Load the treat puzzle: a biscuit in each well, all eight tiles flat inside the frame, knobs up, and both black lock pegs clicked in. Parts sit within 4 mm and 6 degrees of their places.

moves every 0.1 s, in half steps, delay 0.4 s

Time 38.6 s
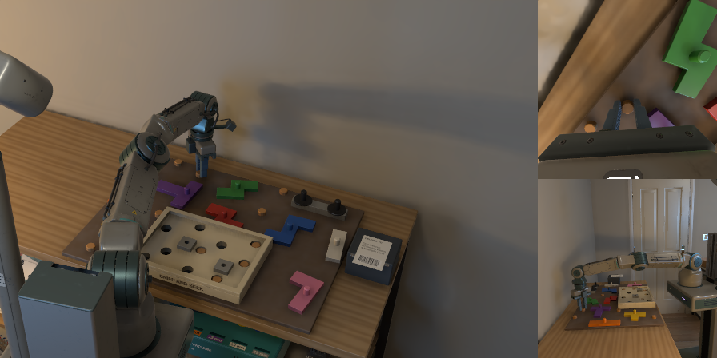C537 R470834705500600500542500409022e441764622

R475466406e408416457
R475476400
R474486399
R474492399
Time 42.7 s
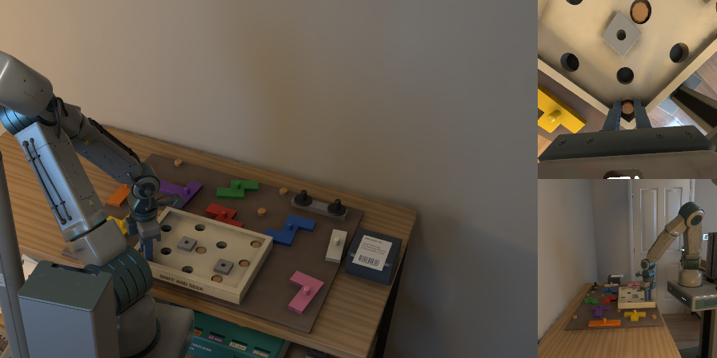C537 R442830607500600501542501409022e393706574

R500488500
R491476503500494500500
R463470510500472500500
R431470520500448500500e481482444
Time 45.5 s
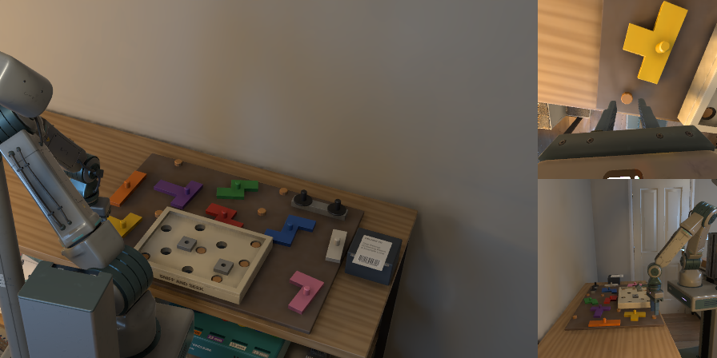C537 R405832619500600500600500490038e383708565

hold
hold
R501498499
R501498499500500500481
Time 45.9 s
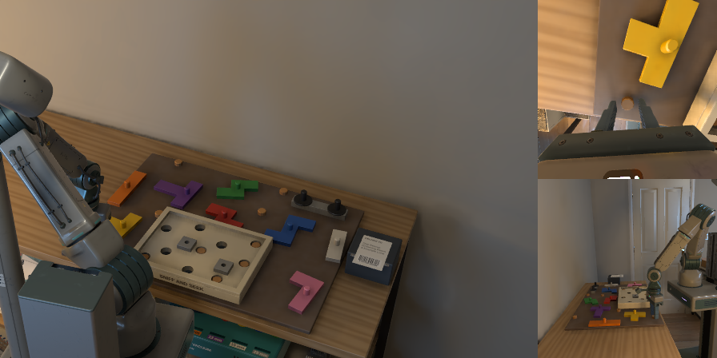C537 R404836619500600500600500490038e383709567

hold
hold
hold
R501498501500500500496
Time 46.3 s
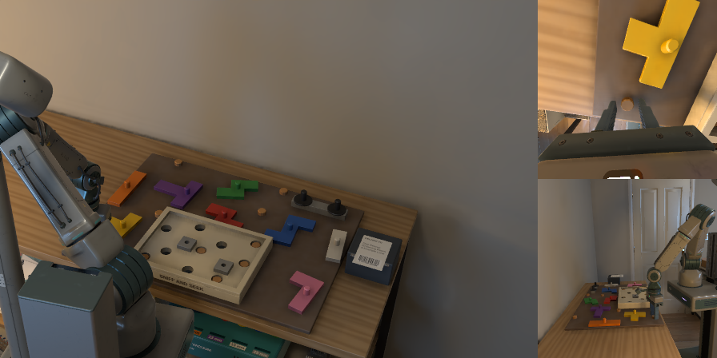C537 R405836619500600500600500490023e383709567

R501486501
R507472499
R531456495
R558448492e533464483
R582454489e543464493
R597468486e549470506
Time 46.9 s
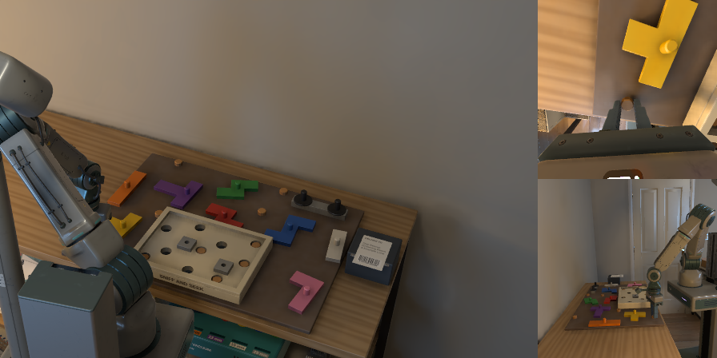C537 R405834620500600500600500490022e384707566

R605484487e553476522
R607494485e553484530
R607500485e553490536
R601506485e551496537
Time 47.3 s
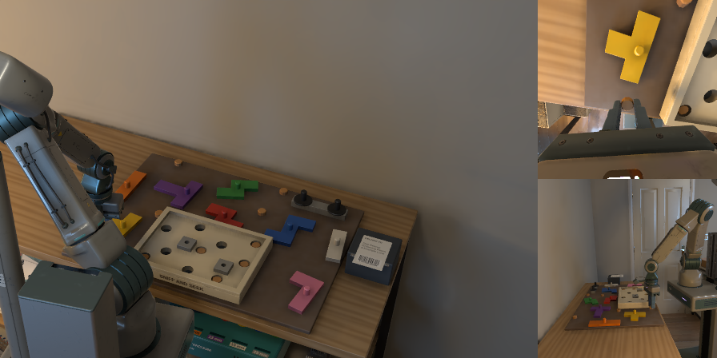C537 R418824617500600500600500490022e393700564

R587510487e545500537
R567512490499498499500e537504534
R541512494e523506525
R521514496e512506519
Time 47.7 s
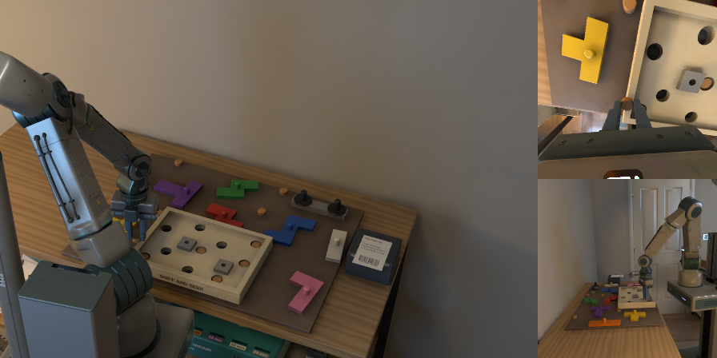C537 R441823614500600500600500490022e405697572

R507508499e504504510
Re501500501
R500500500
hold
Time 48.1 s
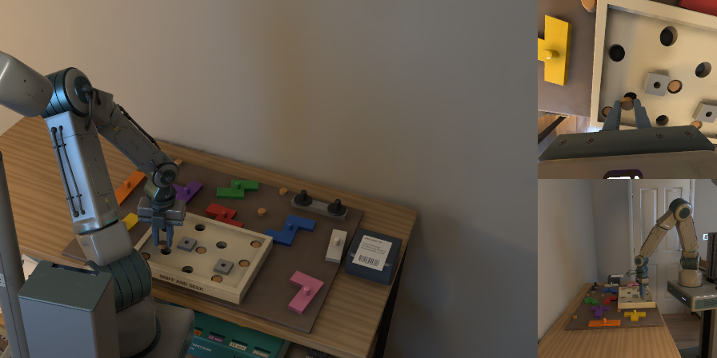C537 R454825612500600500600499491022e411698578

hold
hold
R500502500
R501506501
R501512501
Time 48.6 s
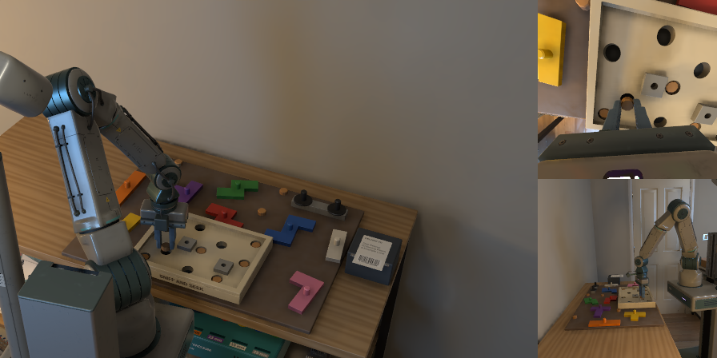C537 R454826612501600500600499491022e412699578

R500514500
R500512500
R501508499
R500504500
hold
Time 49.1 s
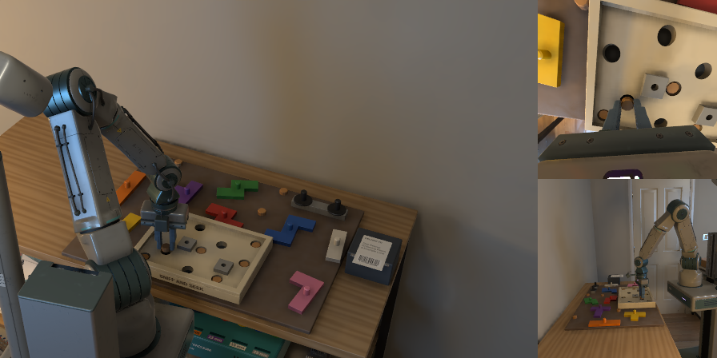C537 R454828612501600500600499491022e412700580

hold
hold
R500500500500500500510
hold
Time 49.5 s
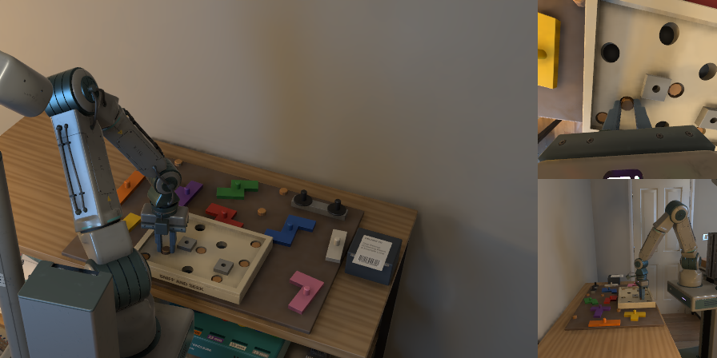C537 R454830612501600500600499491022e412700581

hold
hold
R501498499
R500488500
R498476504501498501500
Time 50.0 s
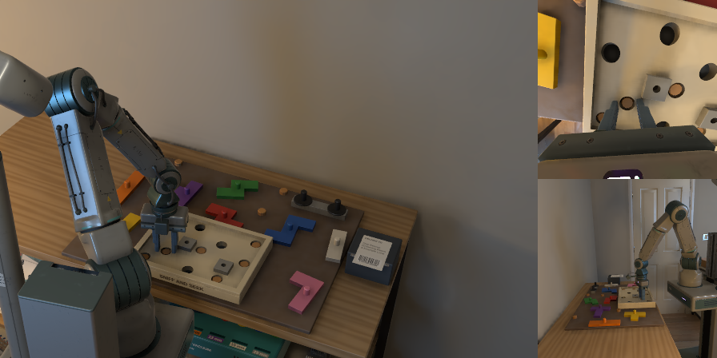C537 R454830612501600500600499491032e412700581

R493464525501488501500
R490460551500474500500e482498487
R483470579500460500500e481512506
R478484597500452500500e489522527
R475494605500448500500e496530539
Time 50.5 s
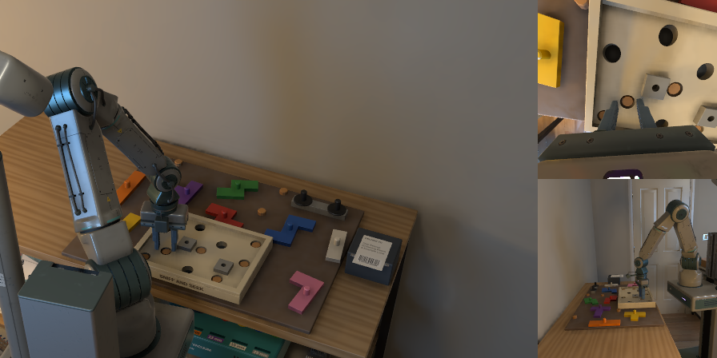C537 R454826613500600500600500493032e412698578

R475502605500446500500e500534547
R475512597501448501500e504538548
R480520587501454501500
R486526570501466501500
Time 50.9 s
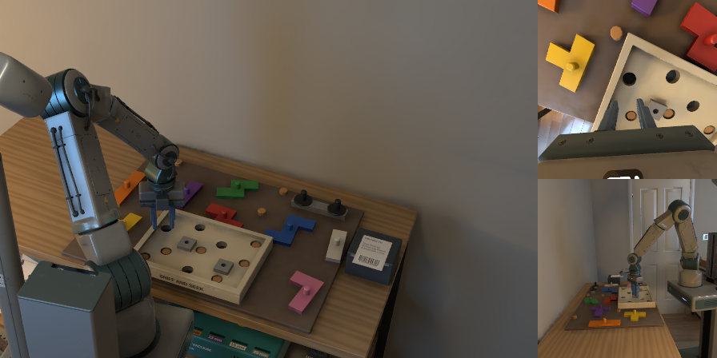C537 R450820631500600500597500523032e409702582

R490528551501476501500
R495526527503486500500
R498518510501494499500
R500510500
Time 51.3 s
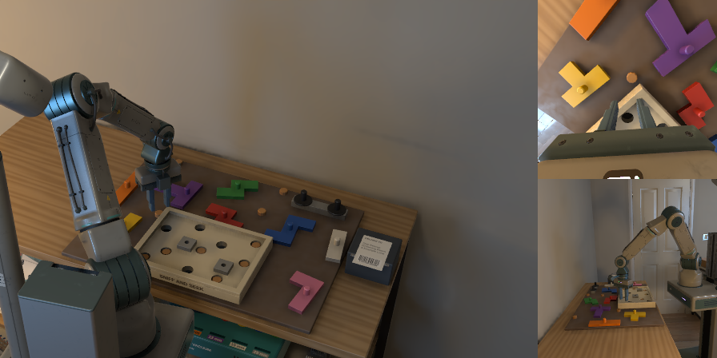C537 R446823651500600500582500557032e411711592

hold
hold
hold
hold
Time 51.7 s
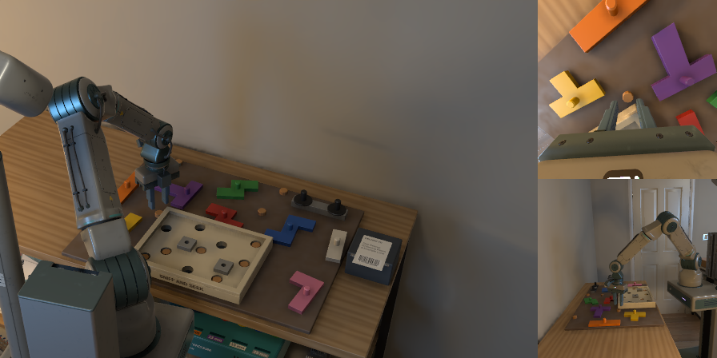C537 R445828656501600500577499564032e411715596

R501510501500500500506
R501520501
R501528501
R500526500
R500520500
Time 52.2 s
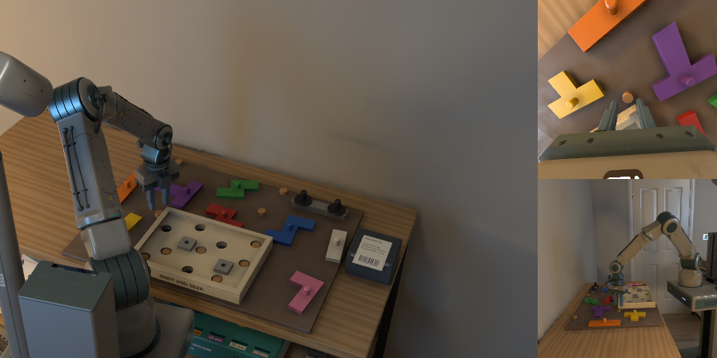C537 R445828656501600500577499564033e411715596

R500514500
hold
hold
hold
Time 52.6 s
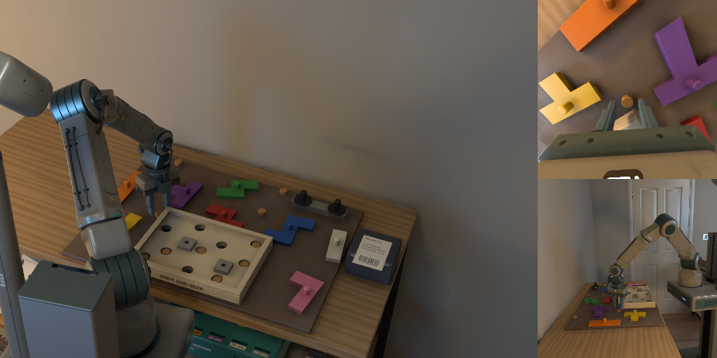C537 R445834656501600500577499564038e412718599

R500500500501500501481
R501500499
hold
hold
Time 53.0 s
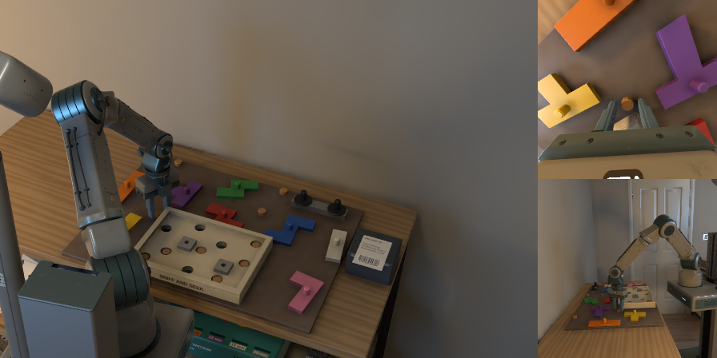C537 R445835656501600500577499564038e412718599

R499492501500500500496
R500480500e490496493
R501460499e492484483
R503438494500498500500e498466472
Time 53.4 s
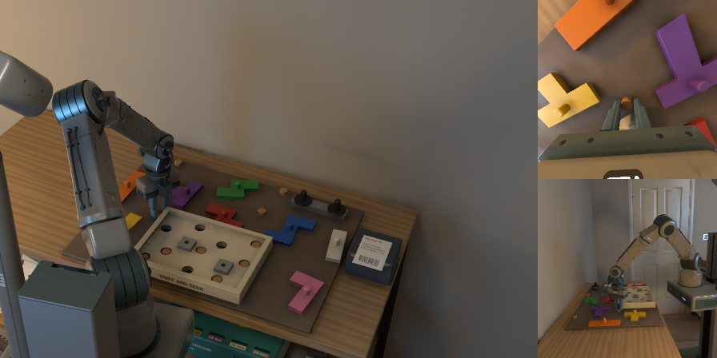C537 R445835656500600501577499564022e412718599

R506434483499494499500
R511452465499488499500
R519476447500480500500
R525492427500472500500
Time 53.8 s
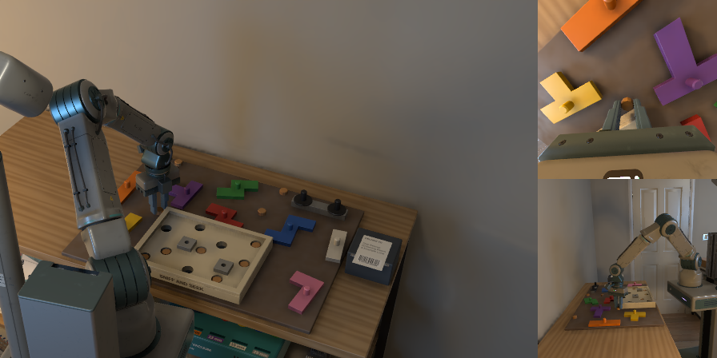C537 R445829656500600501577499564022e411714595

R527506423499472499500
R522518436499478499500
R514526457500486500500
R508524479500492500500e504504504
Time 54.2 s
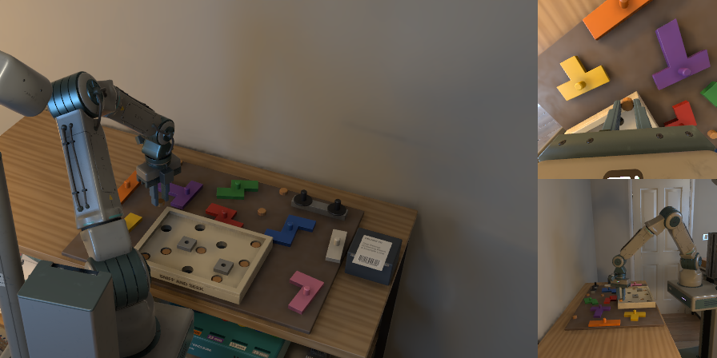C537 R448820647500600501569499572022e415704587

R502516493
hold
hold
hold
